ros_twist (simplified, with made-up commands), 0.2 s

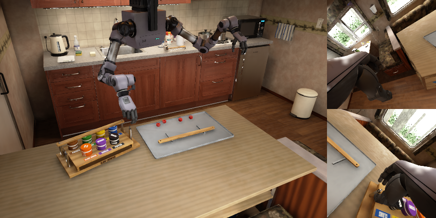R 548 -485 986, 0 0 -100, 99 -13 0, 33, tips 15 23 124, 23 71 125, 5 70 125, -11 40 66, -27 38 59. L 539 460 1214, 0 1 -100, -100 -1 0, 66, tips 15 -6 125, 24 -88 125, 5 -87 126, -11 -40 66, -27 -38 59. Base. Camera 1541 -1065 1673, -68 56 -48, 63 78 1

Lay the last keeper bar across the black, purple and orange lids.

right_twist: {linear: {x: 0.025, y: 0.059, z: -0.018}, angular: {x: 0.00, y: 0.00, z: 0.00}}
right_gripper: {position: 0.033}
right_thumb: {thumb_x: 0.000, thumb_y: 0.000, thumb_z: 0.000}
right_index: {index_x: 0.000, index_y: 0.000, index_z: 0.000}
right_middle: {middle_x: 0.000, middle_y: 0.000, middle_z: 0.000}
right_ring: {ring_x: 0.000, ring_y: 0.000, ring_z: 0.000}
right_little: {little_x: 0.000, little_y: 0.000, little_z: 0.000}
left_twist: {linear: {x: 0.000, y: 0.000, z: 0.000}, angular: {x: 0.00, y: 0.00, z: 0.00}}
left_gripper: {position: 0.066}
left_thumb: {thumb_x: 0.000, thumb_y: 0.000, thumb_z: 0.000}
left_index: {index_x: 0.000, index_y: 0.000, index_z: 0.000}
left_middle: {middle_x: 0.000, middle_y: 0.000, middle_z: 0.000}
left_ring: {ring_x: 0.000, ring_y: 0.000, ring_z: 0.000}
left_little: {little_x: 0.000, little_y: 0.000, little_z: 0.000}
cmd_vel: {linear: {x: 0.000, y: 0.000}, angular: {z: 0.00}}
